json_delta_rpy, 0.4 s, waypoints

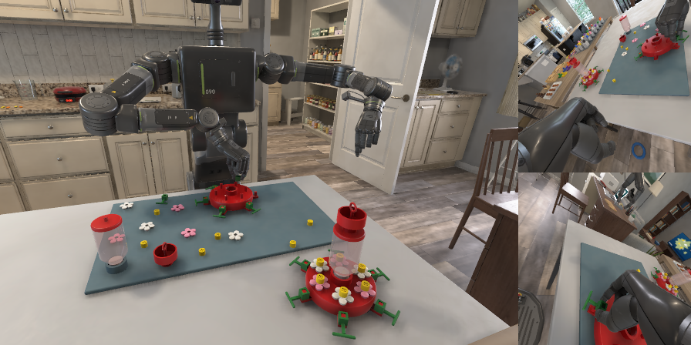R 300 13 68, -1 -1 -100, 52 86 -1, 4, tips 15 33 125, 16 59 126, 7 45 65, -10 42 58, -22 41 52. L 412 413 164, 0 -1 -100, -70 71 -1, 16, tips 15 -25 125, 15 -69 125, 6 -43 74, -10 -41 65, -22 -39 60. Base. Camera 1160 -194 462, -87 29 -39, 31 95 2

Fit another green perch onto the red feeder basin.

{"right": {"position": {"x": 0.2, "y": 0.9, "z": -8.9}, "rotation": {"roll": 0.4, "pitch": -0.1, "yaw": 0.5}, "grip": 0.00, "thumb": {"thumb_x": 0.9, "thumb_y": 7.9, "thumb_z": -2.1}, "index": {"index_x": 1.1, "index_y": -7.9, "index_z": -2.4}, "middle": {"middle_x": 0.0, "middle_y": 0.0, "middle_z": -0.1}, "ring": {"ring_x": -0.4, "ring_y": -0.6, "ring_z": 0.6}, "little": {"little_x": 0.3, "little_y": 0.0, "little_z": -0.1}}, "left": {"position": {"x": -0.2, "y": -0.1, "z": 0.3}, "thumb": {"thumb_x": 0.1, "thumb_y": 0.0, "thumb_z": 0.0}, "index": {"index_x": -0.6, "index_y": -0.5, "index_z": 0.0}, "middle": {"middle_x": -0.2, "middle_y": -0.3, "middle_z": -0.4}, "ring": {"ring_x": 0.0, "ring_y": 0.0, "ring_z": 0.2}, "little": {"little_x": 0.9, "little_y": 0.0, "little_z": -0.7}}, "base": {"forward": -0.1, "left": -0.1, "turn_left": 0.0}}
